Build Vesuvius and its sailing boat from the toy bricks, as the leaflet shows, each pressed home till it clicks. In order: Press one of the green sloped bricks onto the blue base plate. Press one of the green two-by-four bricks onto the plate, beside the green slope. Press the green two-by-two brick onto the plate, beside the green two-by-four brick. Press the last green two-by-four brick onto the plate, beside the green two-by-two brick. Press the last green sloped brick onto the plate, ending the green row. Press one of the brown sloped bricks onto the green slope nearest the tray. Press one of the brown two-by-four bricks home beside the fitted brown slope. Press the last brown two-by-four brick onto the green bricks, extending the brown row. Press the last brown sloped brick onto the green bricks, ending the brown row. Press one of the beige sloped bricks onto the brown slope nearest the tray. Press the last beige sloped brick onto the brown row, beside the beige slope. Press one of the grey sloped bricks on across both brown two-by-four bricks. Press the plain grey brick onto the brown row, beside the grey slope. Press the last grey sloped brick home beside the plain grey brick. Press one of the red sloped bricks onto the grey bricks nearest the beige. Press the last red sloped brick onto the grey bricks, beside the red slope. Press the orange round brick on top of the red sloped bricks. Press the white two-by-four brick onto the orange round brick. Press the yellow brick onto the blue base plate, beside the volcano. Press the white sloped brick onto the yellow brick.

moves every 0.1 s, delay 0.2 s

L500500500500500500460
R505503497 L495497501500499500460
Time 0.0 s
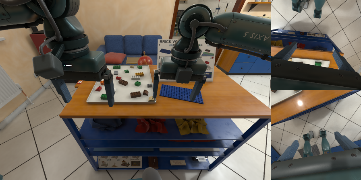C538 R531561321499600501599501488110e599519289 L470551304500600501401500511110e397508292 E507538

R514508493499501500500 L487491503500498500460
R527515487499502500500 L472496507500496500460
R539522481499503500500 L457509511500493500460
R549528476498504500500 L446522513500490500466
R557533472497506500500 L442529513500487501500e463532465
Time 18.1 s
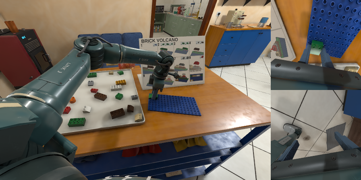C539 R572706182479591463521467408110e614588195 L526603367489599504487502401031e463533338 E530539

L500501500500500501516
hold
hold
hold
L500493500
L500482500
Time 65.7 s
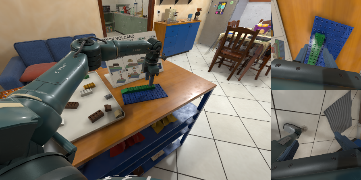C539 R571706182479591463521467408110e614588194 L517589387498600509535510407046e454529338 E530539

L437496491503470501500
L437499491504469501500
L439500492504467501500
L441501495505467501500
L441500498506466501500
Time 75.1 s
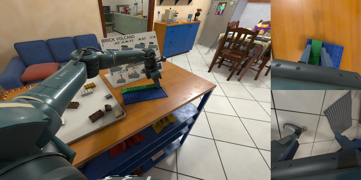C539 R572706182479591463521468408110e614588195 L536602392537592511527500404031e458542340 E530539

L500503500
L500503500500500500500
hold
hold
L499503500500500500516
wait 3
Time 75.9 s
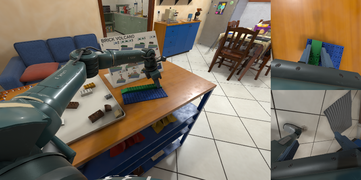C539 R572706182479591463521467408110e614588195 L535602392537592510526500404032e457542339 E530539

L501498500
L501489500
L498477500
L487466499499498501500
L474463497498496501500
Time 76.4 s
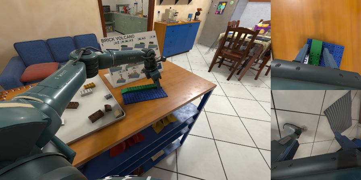C539 R572706182479591463521467408110e614588194 L535599392537592510526500404047e456540339 E530539

L457470495497495502500e460479496
L442483493496493502500
L434493493496491502500
L434499492495491503500
L434501492495490503500
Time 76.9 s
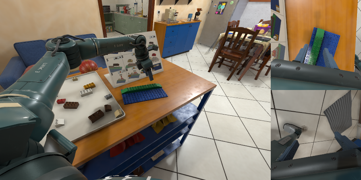C539 R572706182479591463521467408110e614588195 L515585389533594510535497406047e434532337 E530539

L434501492495489504500
L432501492495488504500
L434501492495488504500
L434501492495487504500
L434500492495486504500
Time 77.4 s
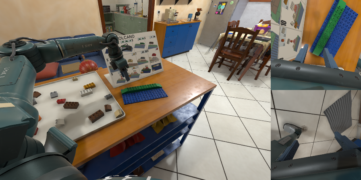C539 R572706182479591463521467408110e614588195 L480586385527596508553492416047e410534326 E530539

L434500492495486504500
L434500493495487505500
L434500493495486505500
L434500492496486505500
L433500492497486505500
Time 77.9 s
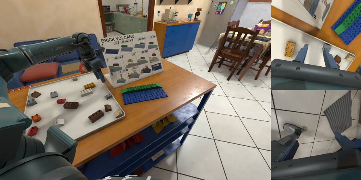C539 R572706182479591463521467408110e614588195 L446586381518598505573490432047e395538313 E530539

L434500493497487505500
L435501493497487505500
L434501492497487505500
L434500492497488504500
L434500492498488504500
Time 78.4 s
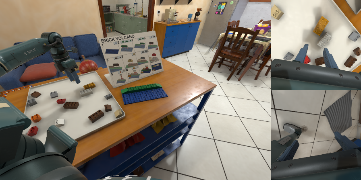C539 R572706182479591463521467408110e614588195 L411586377510599503588493453047e387541302 E530539

L434500493499489504500e497505493
L435500493499490504500e499504497
L439502493499492504500e502501501
L446505494499494503500e502498504
L457510496499495503500
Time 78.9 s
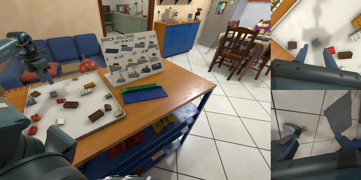C539 R572705182479591463521467408110e614587194 L377585372503600501596497471047e385542298 E530539

L468514497
L481514499500498502500
L490513500
L497508500
hold
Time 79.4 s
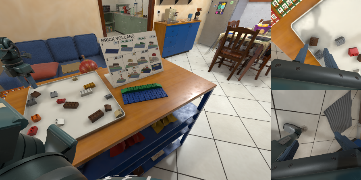C539 R572706182479591463521467408110e614588194 L359592370500600499598500478047e387541301 E530539

L500500500
hold
L500500501500499500500
L500500501500495500500
L499500502500489500500
L499500502501481500500
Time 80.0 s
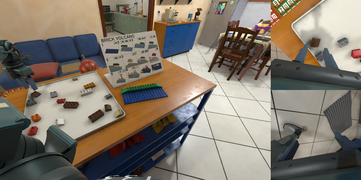C539 R572706182479591463521467408110e614588194 L358593370500600500598500480047e387541301 E530539

L499500501501474500500
L499500500500472500500
L500500501500473500500
L500500501500477500500
L500500500500481500500
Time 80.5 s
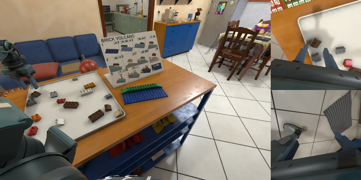C539 R572706182479591463521467408110e614588194 L358593371500600500598500519047e387541302 E530539

L500500500500486500500
L500500500500490501500
hold
hold
hold
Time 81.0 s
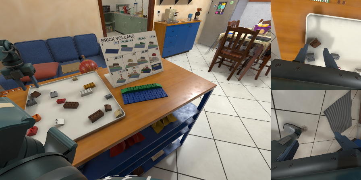C539 R572706182479591463521467408110e614588194 L358593371500600500589500545047e387541302 E530539

L500502500500495500494
L500504500500489500500
L500505500500485500500
L500505500500482500500
L500504500500481500500
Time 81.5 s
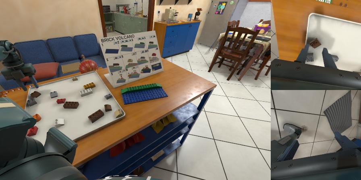C539 R572706182479591463521467408110e614588194 L358594371500600500585500552041e387541302 E530539

L500504500500481500500
L500504500500480500500
L500504499500480500500
L500504499500480500500
L500504500500481500500
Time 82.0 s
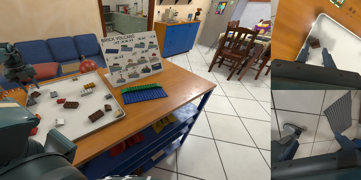C539 R572706182479591463521467408110e614588194 L358596371500600500560500580041e387541302 E530539

L499505500500481501500
L500505500500481501500
L500508499501484500500
L500511499501489500500
L499512500
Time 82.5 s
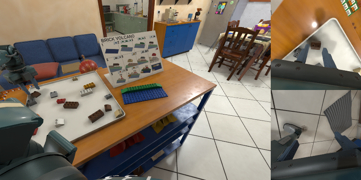C539 R572706182479591463521467408110e614588194 L358599371500600500529500596041e387541302 E530539

L500510500500498500500
L500506500
hold
hold
hold
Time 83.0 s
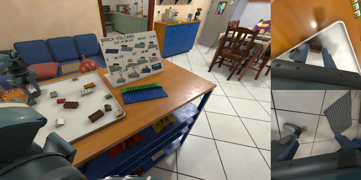C539 R572706182479591463521467408110e614588194 L358604371500600500521500598041e387542302 E530539

L500500500500500500493
hold
L500500500500500500493
L500500500500501500493
hold
L500500500500500500493
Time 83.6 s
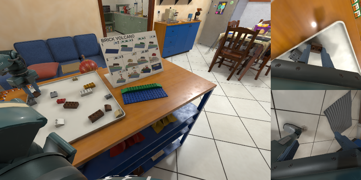C539 R572706182479591463521467408110e614588194 L358604371500600500521500598031e387542302 E530539

L500494500500499500493
L500482501
L507469501500504500500
L519459501499512500500
L534460502500519500500
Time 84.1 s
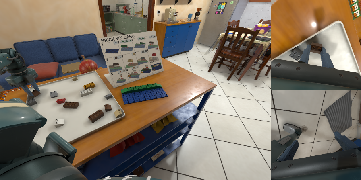C539 R572706182479591463521467408110e614588194 L358599371500600500522500598031e387541301 E530539

L550472504500524499500
L559486504499529499500
L562495504499532499500
L561499503500534499500
L560501503500535499500
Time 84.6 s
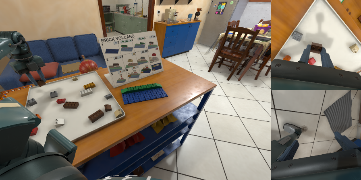C539 R572706182479591463521467408110e614588194 L380584372500600500559500581031e385541298 E530539

L559501504500536499500
L556501504500536499500
L555501503500537499500
L554501503500536499500
L554501503500536500500
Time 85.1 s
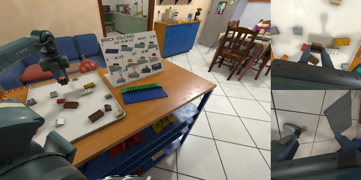C539 R572706182479591463521467408110e614588194 L410584374500600501595500530031e388540304 E530539

L554500504500537500500
Re500500500 L554500504500537499500e519494523
L554500503500536499500
L555499503500535500500
L556501503500535500500
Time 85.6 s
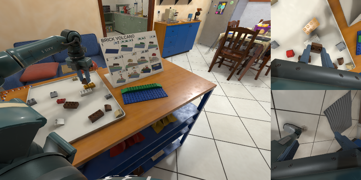C539 R572706182479591463521467408110e614588194 L436584376501600501595500470031e395539313 E530539

L558501504500534499500
L559500504501532499500
L560501504501530500500
L558503504501526500500
L551507503500521500500e536497517
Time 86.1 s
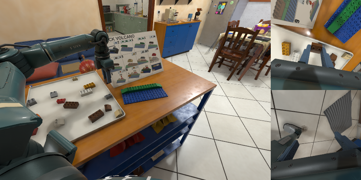C539 R572706182479591463521467408110e614588194 L469584378501600501555501417031e415536329 E530539

L541512502500516500500
L528514502500510499500
L515516501500505499500
L506512501
hold
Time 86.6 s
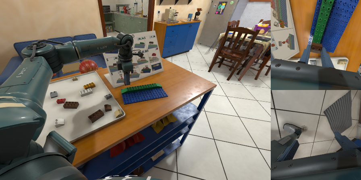C539 R572706182479591463521467408110e614588194 L490589379501600501527500404031e429537335 E530539

L500501500501500500500
hold
L500500500500500500500
L500501501
L501504501
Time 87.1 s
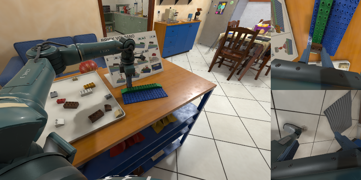C539 R572706182479591463521467408110e614588195 L491591380501600502526501404031e429538335 E530539

L501507501
L501510501
L500511500
L499511500
L499507500
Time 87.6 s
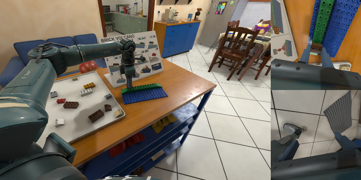C539 R572706182479591463521467408110e614588194 L492595380501600501526501404031e430539336 E530539

L500503500
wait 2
L500505500
L500509500
L500512500
L500514500
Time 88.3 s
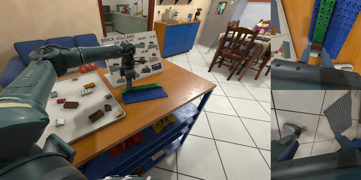C539 R572706182479591463521467408110e614588195 L492597380501600502527501404031e430540336 E530539

L500513500
hold
L500510500
L500507500
L500504500
L500502500
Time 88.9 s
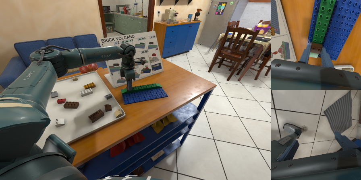C539 R572706182479591463521468408110e614588195 L492598381502600502526502404031e430540336 E530539

hold
hold
L500502500500500500515
hold
hold
hold
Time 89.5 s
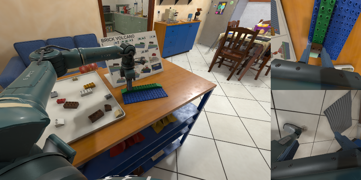C539 R572706182479591463521467408110e614588195 L492598380502600502526502404033e429540336 E530539

L500493500
L500482500
L493472492500498500500
L482469477500494500500
L470475462499488500500
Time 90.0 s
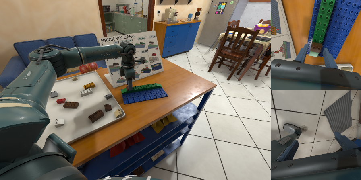C539 R572706182479591463521467408110e614587194 L492595380502600502526502404046e429539335 E530539

L462487453499483501500
L458496447498480501500
L457500446498479500500
L459502447498480500500
L461504450499482501500
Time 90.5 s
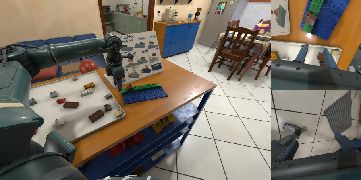C539 R572706182479591463521467408110e614588194 L474585358501600502551501414046e404538321 E530539

L467508457499485501500
L473512465498489501500
L481515475498493500500
L489516486499497500500
L495512494
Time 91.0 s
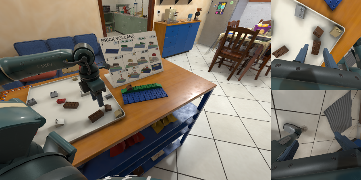C539 R572706182479591463521467408110e614588195 L458588337500600501571500430046e390540306 E530539

hold
hold
L500500500
hold
L500504500
L500512499500499500500
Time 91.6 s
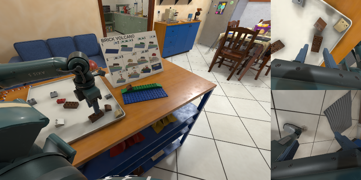C539 R572706182479591463521467408110e614588194 L455593334500600500573500432046e387540301 E530539

L500519498
L500522498
L501519499
L501515499
L500509500
